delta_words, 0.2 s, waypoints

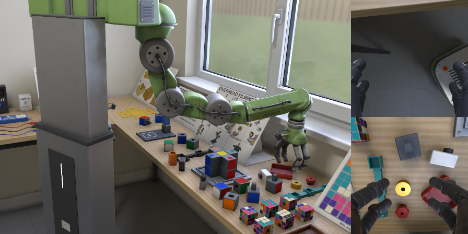R 455 578 1239, -1 100 0, -47 -1 88, 60, tips 18 -38 147, 18 38 146, -18 37 146, -18 -38 146. L -331 636 1662, 23 95 19, 41 8 -91, 126, tips 18 74 147, 18 -74 147, -18 -74 147, -18 74 147. Base. Camera 680, 1 31 95, 100 -3 0

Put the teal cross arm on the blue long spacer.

R right 16 down 15 near 44 tipright 1 open 1t500500500i500501500m500500500r500500500 L right 0 tipaway 0 B500500500
